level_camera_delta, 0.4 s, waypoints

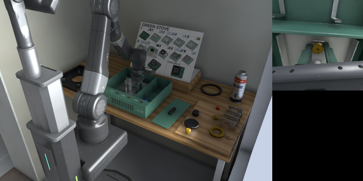R 9 794 1212, 0 100 0, -41 0 -91, 30. Base. Camera 829, -1 55 84, 100 1 0

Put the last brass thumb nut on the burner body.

R507432495500500500512 B500500500
